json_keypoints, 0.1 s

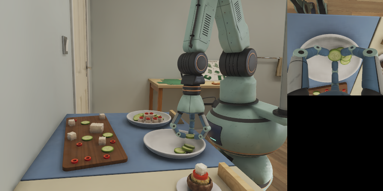R 251 181 37, -1 9 -100, 48 87 7, 33, tips 0 -25 132, 22 11 132, -21 12 132. Base. Camera 525 780 309, -17 -96 -20, -98 17 3
{"arm": {"points": [252.7, 170.8, 156.4, 238.4, 158.2, 35.0, 263.9, 204.3, 38.7], "thumb": [0.0, -25.0, 131.8], "index": [21.5, 11.3, 131.7], "middle": [-20.7, 11.6, 131.8]}, "base": [0.0, 0.0, 0.000]}

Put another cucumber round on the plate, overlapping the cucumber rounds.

{"arm": {"points": [252.8, 170.9, 153.9, 241.9, 164.6, 33.0, 260.4, 198.1, 35.7], "thumb": [0.0, -22.7, 130.8], "index": [18.2, 9.0, 129.9], "middle": [-17.7, 9.9, 130.2]}}
